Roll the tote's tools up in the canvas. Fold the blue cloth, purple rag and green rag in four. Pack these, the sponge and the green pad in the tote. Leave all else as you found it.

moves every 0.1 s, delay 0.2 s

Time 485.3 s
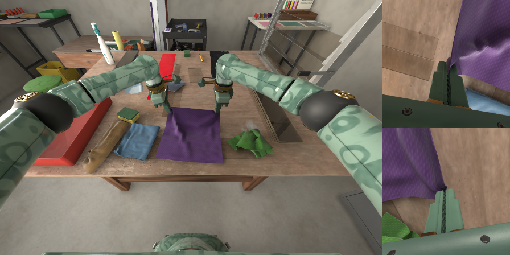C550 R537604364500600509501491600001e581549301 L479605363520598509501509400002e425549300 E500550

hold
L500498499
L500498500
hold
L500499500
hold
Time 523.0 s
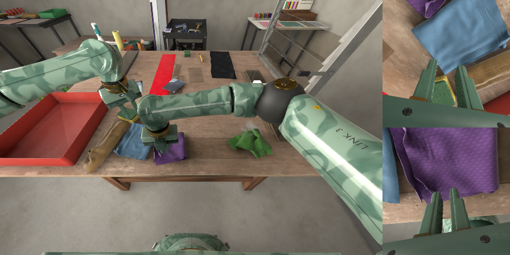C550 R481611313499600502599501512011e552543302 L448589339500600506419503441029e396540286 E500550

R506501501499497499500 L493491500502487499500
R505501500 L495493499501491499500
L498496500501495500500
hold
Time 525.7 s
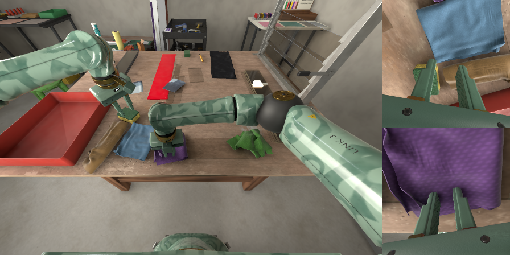C550 R484620314497600500598503518019e555550302 L444585340500600509435507424029e393536284 E500550

R495501499500500500508
R495501498
R496501499500500500508
R495501499
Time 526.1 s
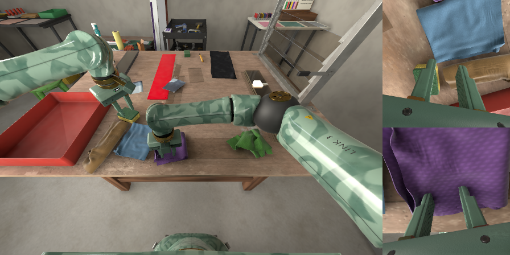C550 R482620314497600499598503517035e553550302 L444585340500600509435507424029e393536284 E500550

R495501499500500500508
R495500498
R495501498500500500508
R495501498
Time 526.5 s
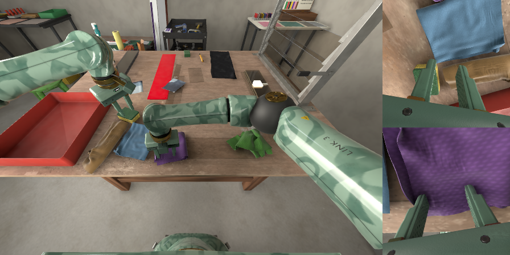C550 R480620314498600499598502518051e551550301 L444585340500600509435507424029e393536284 E500550

R495500498500500501508
R495501499
R495501499
hold
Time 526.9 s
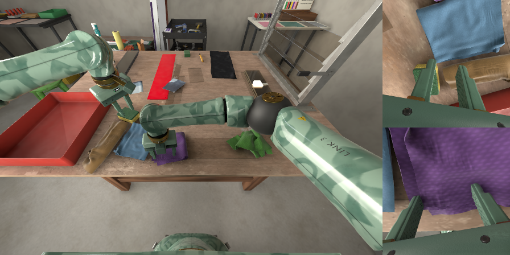C550 R478620313497600499598503518068e549550301 L444585340500600509435507424029e393536284 E500550

hold
hold
R500493499
R501486499500500500497
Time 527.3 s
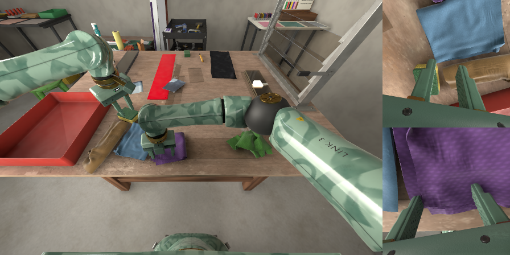C550 R477620313498600499598503518067e548550300 L444585340500600509435507424029e393536284 E500550

R506478500501497500500
R512474500501493500496 L500499499
R519474500501489500500
R525478501502486499496
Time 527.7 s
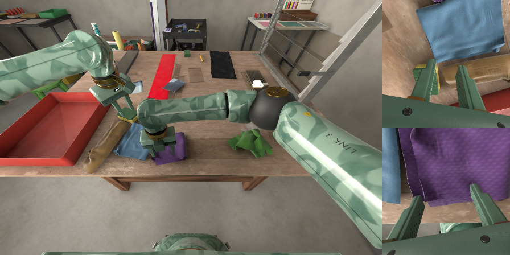C550 R479613313498600500598502520060e550547301 L444585340500600509435507424029e393536284 E500550

R527480501502485498500
R528480501502484498495
R528480500502484498500
R528480500502484498495
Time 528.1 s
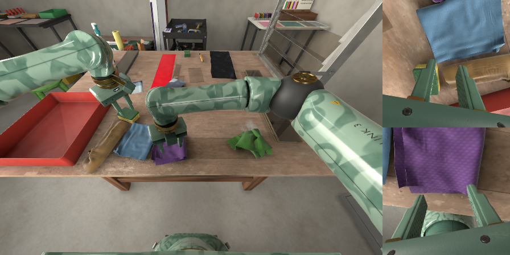C550 R490603313499600503591500542051e562539304 L444585340500600509435507424029e393536284 E500550

R527480500502484498500
R527479501502484498496
R528480501502484499500
R527480501502484499497
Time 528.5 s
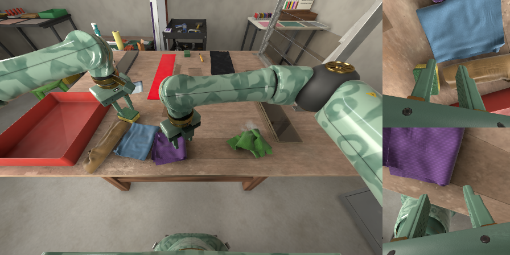C550 R500596314499600506581497559042e570535304 L444585340500600509435507424029e393536284 E500550

R523484500501487498500
R516488500501491498500
R508493500501495499500
hold
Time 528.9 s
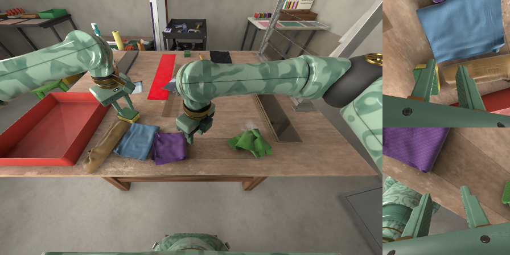C550 R510588314500600508567494574039e581531302 L444585340500600509435507424029e393536284 E500550

hold
hold
B500497500
B500487500
B500472500
